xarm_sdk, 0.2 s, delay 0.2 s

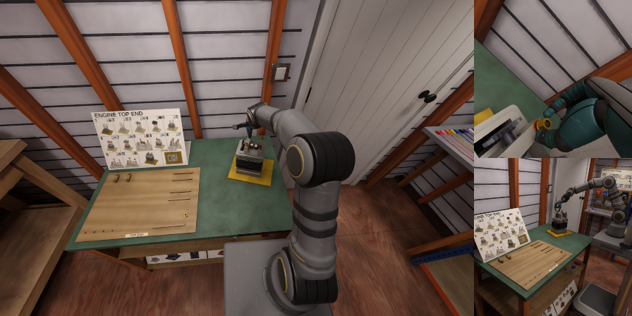R 599 61 229, 2 0 -100, 100 -4 2, 9, tips 11 25 105, 16 54 106, 5 38 58. Base. Camera 17 154 746, 65 -4 -76, -6 -100 0
arm.set_servo_cartesian([599.4, 60.9, 229.3, 178.7, 0.1, 87.8])
arm.set_gripper_position(92)
arm.move_thumb(11.2, 24.8, 104.7)
arm.move_index(16.4, 54.0, 105.6)
arm.move_middle(5.3, 38.3, 57.8)
base.move(0.0, 0.0, 0.0)

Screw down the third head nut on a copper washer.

arm.set_servo_cartesian([599.4, 60.9, 229.3, 178.6, 0.0, 87.8])
arm.set_gripper_position(0)
arm.move_thumb(8.8, 37.2, 103.9)
arm.move_index(20.2, 41.7, 103.7)
arm.move_middle(5.3, 38.2, 57.0)
base.move(0.0, 0.1, 0.0)
